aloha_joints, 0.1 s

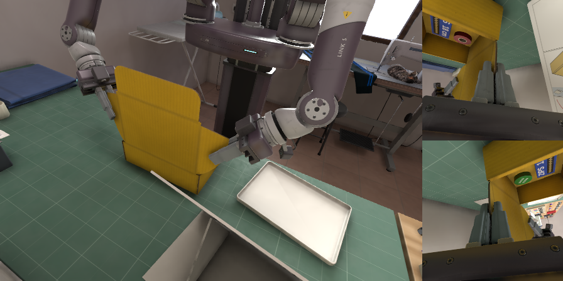R joints 16 57 16 82 -108 -50 34, 548 -154 908, 26 69 -68, -94 35 0, 7. L joints 15 61 5 90 -106 -49 32, 545 151 910, 26 -69 -68, 93 36 -1, 7. Torso joints 764. Base. Camera 887 267 1233, -73 -29 -62, -45 89 12
[0.264, 1.070, 0.083, 1.572, -1.848, -0.861, 0.565, 0.07, 0.271, 0.993, 0.273, 1.425, -1.880, -0.880, 0.596, 0.07, 0.764, 0.000, 0.000, 0.000]

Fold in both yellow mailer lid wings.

[0.233, 0.948, 0.196, 1.737, -1.461, -0.761, 0.371, 0.00, 0.239, 0.852, 0.408, 1.578, -1.508, -0.765, 0.416, 0.00, 0.764, 0.000, 0.000, 0.000]
